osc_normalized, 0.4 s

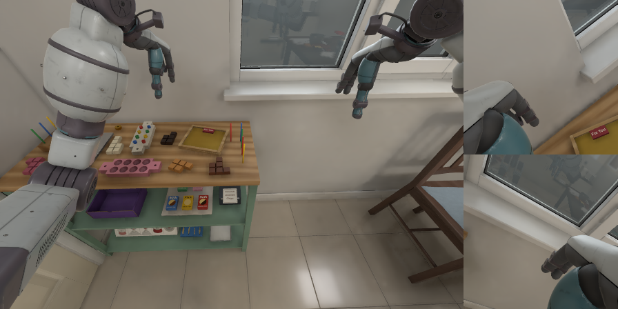R 748 -236 280, 0 0 -100, 100 0 0, 119, tips 21 -14 152, 30 130 154, 6 130 155. L 766 330 275, 0 0 -100, -100 -8 0, 73, tips 22 8 153, 22 -117 156, 8 -54 93. Base. Camera 233 14 516, 70 12 -70, 17 -99 0

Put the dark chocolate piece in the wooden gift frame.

[0.000, 0.000, 0.000, 0.000, 0.000, 0.000, -1.00, 0.000, 0.000, 0.000, 0.000, 0.000, 0.000, 0.000, 0.000, 0.000, 0.048, 0.122, -0.345, 0.024, 0.010, 0.681, 0.14, 0.001, -0.087, 0.000, 0.001, 0.077, 0.000, 0.000, 0.000, 0.000, 0.000, 0.000, 0.000]
